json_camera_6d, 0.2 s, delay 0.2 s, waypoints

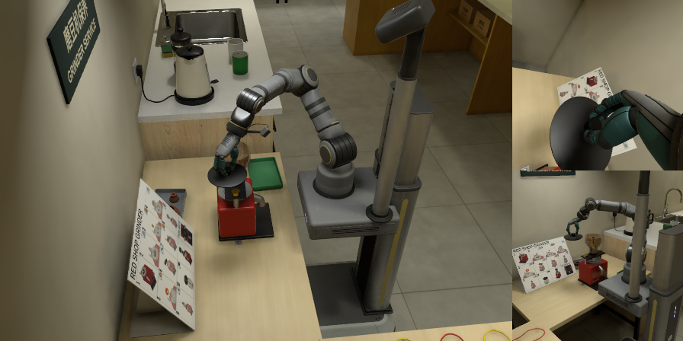R -85 -1 1418, 1 78 62, -74 43 -53, 17, tips 13 25 104, 20 53 105, 6 56 105. Base. Camera 1252, -1 -78 -62
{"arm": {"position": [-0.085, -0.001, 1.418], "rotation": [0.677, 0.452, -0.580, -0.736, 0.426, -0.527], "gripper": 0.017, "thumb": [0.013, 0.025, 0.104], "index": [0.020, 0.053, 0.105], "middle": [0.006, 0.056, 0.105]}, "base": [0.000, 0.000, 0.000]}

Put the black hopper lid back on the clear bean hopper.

{"arm": {"position": [-0.080, -0.099, 1.496], "rotation": [0.656, 0.465, -0.595, -0.755, 0.415, -0.508], "gripper": 0.003, "thumb": [0.014, 0.036, 0.101], "index": [0.019, 0.047, 0.103], "middle": [0.005, 0.051, 0.103]}, "base": [0.001, 0.000, 0.000]}
